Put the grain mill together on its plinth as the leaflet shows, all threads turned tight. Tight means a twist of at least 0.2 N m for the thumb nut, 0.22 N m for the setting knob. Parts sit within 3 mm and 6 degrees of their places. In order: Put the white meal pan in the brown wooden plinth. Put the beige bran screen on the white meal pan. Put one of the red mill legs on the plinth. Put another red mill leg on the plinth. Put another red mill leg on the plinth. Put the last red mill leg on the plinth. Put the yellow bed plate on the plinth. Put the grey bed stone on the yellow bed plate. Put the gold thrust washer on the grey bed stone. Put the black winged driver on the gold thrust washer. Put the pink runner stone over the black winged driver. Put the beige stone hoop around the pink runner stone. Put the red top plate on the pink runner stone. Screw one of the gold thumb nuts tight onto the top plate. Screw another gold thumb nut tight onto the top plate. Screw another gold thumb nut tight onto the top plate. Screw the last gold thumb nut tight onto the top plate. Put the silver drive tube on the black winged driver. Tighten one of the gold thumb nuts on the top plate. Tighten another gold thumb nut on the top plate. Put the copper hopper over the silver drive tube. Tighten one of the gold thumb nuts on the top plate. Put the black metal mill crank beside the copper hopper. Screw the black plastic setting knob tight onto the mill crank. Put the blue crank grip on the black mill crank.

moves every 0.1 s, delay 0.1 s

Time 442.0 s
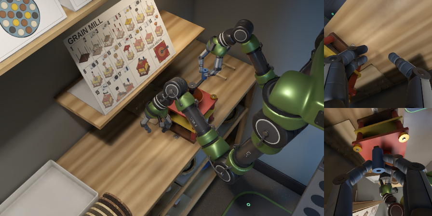C550 R549794554463586465568500427017t500482645i512518646m488515646e631807525 L497821498500600500402500482041t500530646i512472646m488472647e566806444

Rt500497500i500505500m500505500
Rt500494500m500506500
hold
Rt500497500
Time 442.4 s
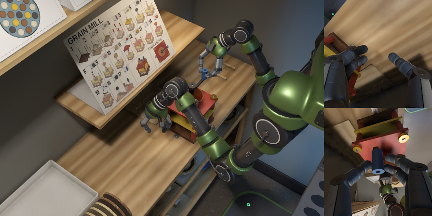C550 R549794553463586465568500427026t500478645i512522646m488520646e632807525 L497821498500600500402500482041t500530646i512472646m488472647e566806444

hold
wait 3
R501486499
R500474497501501500500
R498469488502504500500
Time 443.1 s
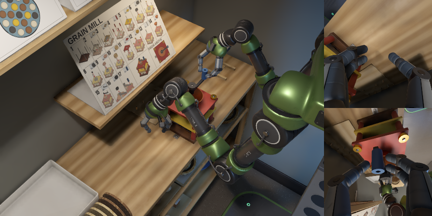C550 R549794553463586465568500427030t500475645i512523646m488522646e631807525 L497821498500600500402500482041t500530646i512472646m488472647e566806444

R496475477504509498500t500503500i500496500m500497500
R496490461506518496500t500504500
R498504449508525495500i500496500m500496500
R506520444509530495500t500504500i500496500m500496500
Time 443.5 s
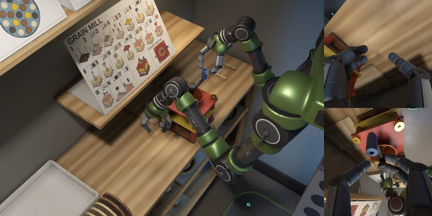C550 R547785548462588472561502421026t500477645i512521646m488521646e625805525 L497821498500600500402500482041t500530646i512472646m488472647e566806444

R515531446509531496500t500504500i500496500
R523538453508529498500t500504500i500496500m500496500
R529542460508526500500t500504500i500496500
R531546466507523502500t500504500i500496500m500496500
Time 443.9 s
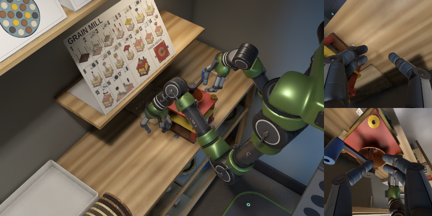C550 R550794530461592494531508405017t500482645i512516646m488517646e635809513 L497821498500600500402500482041t500530646i512472646m488472647e566806444

R531549470506521503500t500504500i500496500m500496500
R527553475505519505500t500504500i500495500
R522557480505517505500t500504500i500495500m500496500
R516561486505515506500t500504500i500495500m500496500
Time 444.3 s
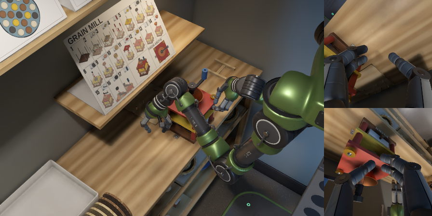C550 R561813519458590514503516401007t500487645i512511646m488512646e658809515 L498821498500600500402500482041t500530646i512472646m488472647e566805444

R510563490504513506500t500504500i500495500
R505562495504512506500t500504500i500495500m500496500
R500558499503511506500t500504500m500496500
R496547502503508505500m500496500
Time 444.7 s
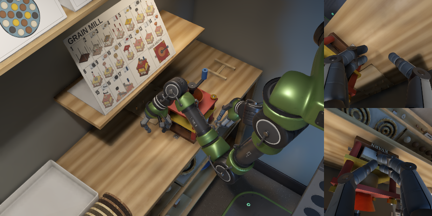C550 R564831516455586524488521403000t500492645i512506647m488509646e664809518 L497821498500600500402500482041t500530646i512472646m488472647e566805444

R493534504502506503500t500501500m500499500
R494519504501503502500t500504498i500496498m500498499
Rt500507497i500493497m500495498
Rt500508497i500493497m500495498
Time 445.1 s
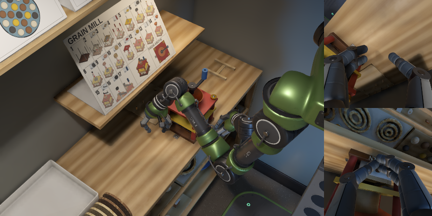C550 R562845517454583530479523405000t500494645i512504647m488506646e663809518 L497821498500600500402500482041t500530646i512472646m488472647e566805444

Rt500501500i500498500m500499500
hold
Ri500498499
R499500500t500502499
R497500501
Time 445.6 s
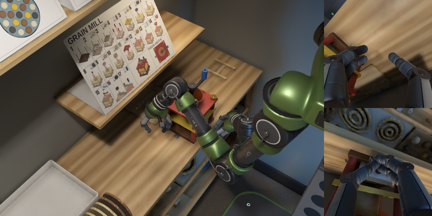C550 R562845518454583530479523405000t500495645i512503647m488505646e663809518 L497821498500600500402500482041t500530646i512472646m488472647e566805444

R496500503
R495499504
R495499504
R495499504
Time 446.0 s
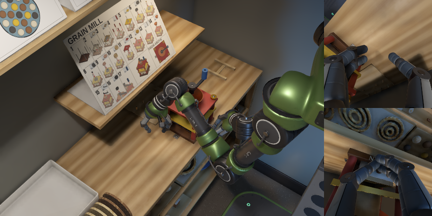C550 R560845519454583530479523405000t500495645i512504646m488505646e663809517 L497821498500600500402500482041t500530646i512472646m488472647e566805444

R495499504500500499500
R495499504
R495499504
R496499503
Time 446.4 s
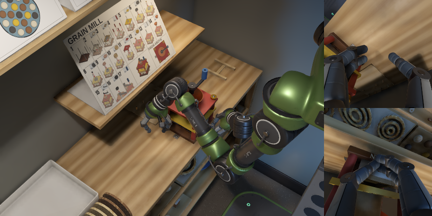C550 R558845520454584530479523405000t500495645i512504646m488505646e661809516 L497821498500600500402500482041t500530646i512472646m488472647e566805444

hold
hold
hold
R509496495
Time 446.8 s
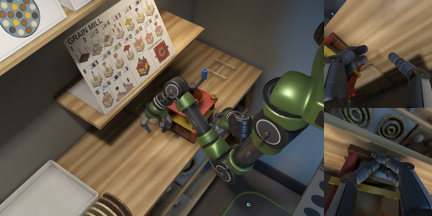C550 R558845521455584530479523405000t500495645i512504646m488505646e661809516 L498821498500600500402500482041t500530646i512472646m488472647e566805444

R519492492i500498499
R526486499499500500500t500493501i500507501m500507501
R527482511499499500500t500478502i500520502m500521502
R526481523t500474501i500526501m500530501
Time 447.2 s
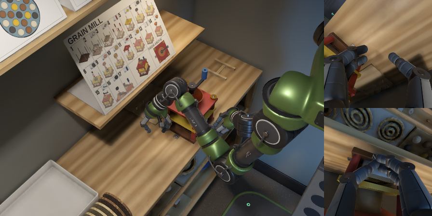C550 R563842520454584530479522405000t500492645i512507647m488508647e664809517 L497821498500600500402500482041t500530646i512472646m488472647e566805444

R525483529t500473500i500526500m500526500
R522484532500499500500i500519499m500516499
R520486534
R518486535500499500500
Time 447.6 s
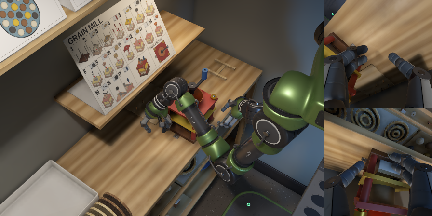C550 R571837530454584528481521404056t500463646i512535647m488536647e674806519 L498821498500600500402500482041t500530646i512472646m488472647e566805444

R516487536
R514487537
R511486538
R508486539
